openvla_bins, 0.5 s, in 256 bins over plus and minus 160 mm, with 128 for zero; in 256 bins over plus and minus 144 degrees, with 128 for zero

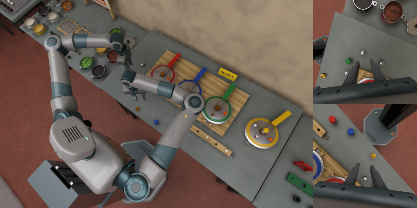R -101 -35 1123, 13 37 92, -99 5 12, 42. L -181 -253 1211, 13 36 92, 15 -93 34, 41. Base. Camera 1961, -12 -37 -92

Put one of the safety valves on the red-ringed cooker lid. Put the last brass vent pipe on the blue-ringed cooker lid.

114 156 152 127 124 119 83 120 143 167 128 127 126 82 128 128 128
